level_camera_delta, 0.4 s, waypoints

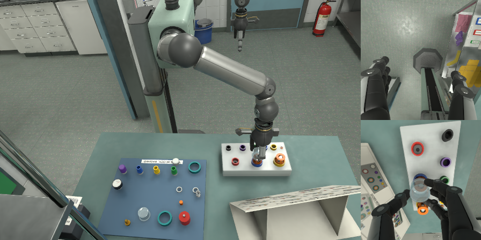R 220 816 591, 0 100 1, 7 -1 100, 38, tips 0 -30 145, 23 16 147, 0 26 146, -23 9 147. L 256 710 1288, 0 100 0, -14 0 -99, 126, tips 0 76 145, 23 -74 147, 0 -74 147, -23 -74 147. Base. Camera 945, -9 71 70, 99 12 0

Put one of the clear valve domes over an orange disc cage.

R504504501501500500485t500506499i500496498m500498500r500496499 L500500500500500500500 B500500500
